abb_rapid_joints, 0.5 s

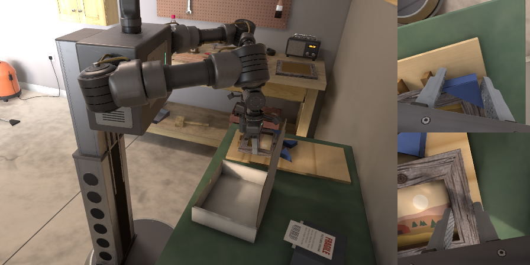R joints 100 -17 -117 83 -66 4 18, 493 75 914, 17 -4 -98, -15 -99 1, 29. L joints 95 38 -111 120 -71 -8 133, 450 252 906, 5 -1 -100, 60 80 2, 51. Torso joints 763. Base. Camera 410 -889 1525, -13 85 -50, 98 17 4
T_ROB_R: MoveAbsJ [99.8,-16.6,-116.7,82.6,-65.7,3.8,18.1], vmax, fine, tool0;
T_ROB_R: g_MoveTo 29.5;
T_ROB_L: MoveAbsJ [94.9,38.3,-110.9,119.8,-71.2,-7.9,133.0], vmax, fine, tool0;
T_ROB_L: g_MoveTo 51.2;
Set_torso [762.7];
Set_base [0.0,0.0,0.0];

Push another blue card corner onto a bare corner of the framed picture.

T_ROB_R: MoveAbsJ [99.8,-16.2,-116.5,83.3,-64.9,3.2,17.5], vmax, fine, tool0;
T_ROB_R: g_MoveTo 45.5;
T_ROB_L: MoveAbsJ [94.8,40.0,-110.5,121.2,-70.3,-8.3,131.5], vmax, fine, tool0;
T_ROB_L: g_MoveTo 57.3;
